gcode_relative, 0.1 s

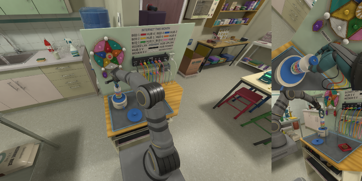R 629 107 261, 3 -1 -100, 100 -1 3, 25, tips 12 13 104, 13 66 106, 5 37 57. Base. Head -18 44. Camera 18 134 766, 68 -22 -69, -31 -95 0

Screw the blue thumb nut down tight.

G91 G1 X-0.6 Y-1.7 Z-0.6 A0.3 B-0.1 C11.9 S25.4
M100 (thumb) 0.0 1.5 0.0
M100 (index) -0.4 -0.9 0.0
M100 (middle) 0.0 -0.1 1.4
